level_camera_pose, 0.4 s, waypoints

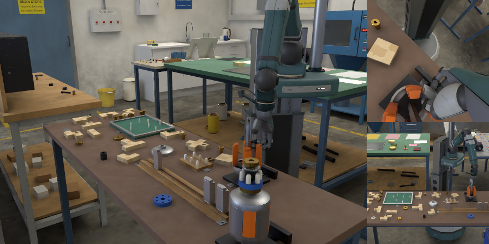R 237 441 1133, -49 80 -35, 65 60 47, 12, tips 18 55 118, 24 81 98, 4 82 104. Base. Camera 569, -1 29 96, 100 2 0
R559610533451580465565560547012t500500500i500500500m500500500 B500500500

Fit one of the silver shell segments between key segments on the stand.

R559610533451580465565560547042t495472509i500501500
